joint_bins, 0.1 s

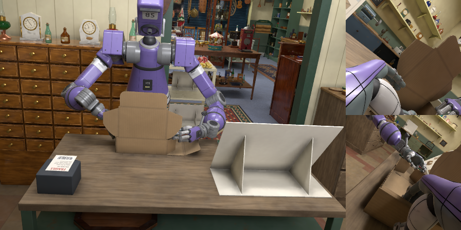R joints 53 38 -28 99 87 -79 -56, 455 -120 49, 2 19 -98, 6 98 19, 26, tips 15 27 124, 24 68 125, 7 68 126, -10 39 63. L joints 25 41 -18 94 139 -40 -22, 460 126 77, -3 -100 -8, -99 4 -13, 52, tips 18 -20 124, 21 -87 126, 6 -88 126, -10 -41 64. Torso joints 446. Base. Camera 1776 22 630, -94 7 -33, 5 100 7

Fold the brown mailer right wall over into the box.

128 128 128 129 128 128 128 72 128 128 128 128 128 128 128 128 128 128 129 130 128 128 128 128 128 128 128 137 128 128 128 128 128 128 128 128 128 128 128 128 128 128 128 128
